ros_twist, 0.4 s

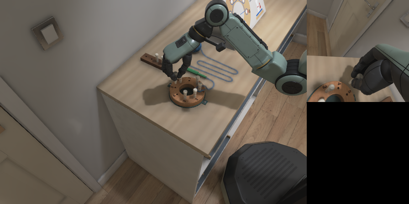R 499 338 939, 4 4 -100, 41 91 5, 0, tips 19 46 148, 30 64 149, 8 66 149, -14 52 67. Base. Camera 34 712 1539, 54 -30 -79, -58 -81 -9

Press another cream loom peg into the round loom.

twist: {linear: {x: -0.017, y: 0.000, z: -0.112}, angular: {x: 0.00, y: 0.00, z: 0.00}}
gripper: {position: 0.000}
thumb: {thumb_x: -0.004, thumb_y: -0.009, thumb_z: 0.004}
index: {index_x: 0.003, index_y: 0.006, index_z: 0.002}
middle: {middle_x: 0.001, middle_y: 0.003, middle_z: 0.002}
ring: {ring_x: 0.000, ring_y: 0.000, ring_z: 0.000}
cmd_vel: {linear: {x: 0.000, y: 0.000}, angular: {z: 0.000}}
